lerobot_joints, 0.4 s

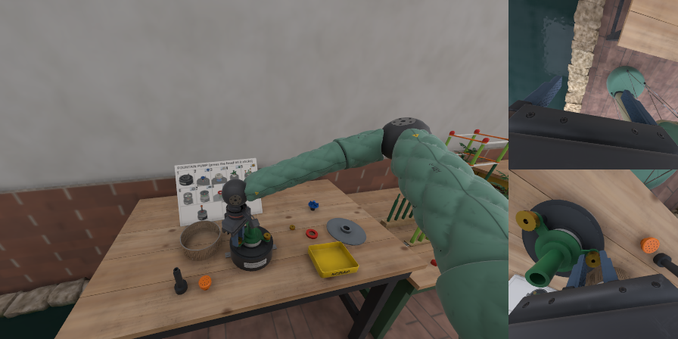R joints 105 35 -115 120 -88 70 -144, 631 -64 115, 0 -1 -100, -72 69 -1, 25. L joints 114 106 -88 134 103 -113 30, 387 578 342, 0 0 -100, 0 -100 0, 110. Torso joints 631. Base. Camera 150 -16 642, 88 -19 -44, -21 -98 0
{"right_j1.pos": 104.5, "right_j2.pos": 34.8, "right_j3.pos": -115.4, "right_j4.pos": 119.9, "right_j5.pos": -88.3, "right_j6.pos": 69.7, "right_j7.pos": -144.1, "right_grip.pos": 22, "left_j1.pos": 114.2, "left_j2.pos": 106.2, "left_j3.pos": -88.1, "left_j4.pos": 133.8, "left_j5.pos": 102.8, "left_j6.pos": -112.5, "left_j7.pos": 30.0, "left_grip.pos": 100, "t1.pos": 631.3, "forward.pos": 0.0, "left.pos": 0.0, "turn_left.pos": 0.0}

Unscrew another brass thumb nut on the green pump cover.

{"right_j1.pos": 104.6, "right_j2.pos": 34.9, "right_j3.pos": -115.3, "right_j4.pos": 120.0, "right_j5.pos": -88.2, "right_j6.pos": 69.8, "right_j7.pos": -142.2, "right_grip.pos": 32, "left_j1.pos": 114.2, "left_j2.pos": 106.1, "left_j3.pos": -88.2, "left_j4.pos": 133.8, "left_j5.pos": 102.8, "left_j6.pos": -112.5, "left_j7.pos": 30.0, "left_grip.pos": 100, "t1.pos": 631.4, "forward.pos": 0.0, "left.pos": 0.0, "turn_left.pos": 0.0}
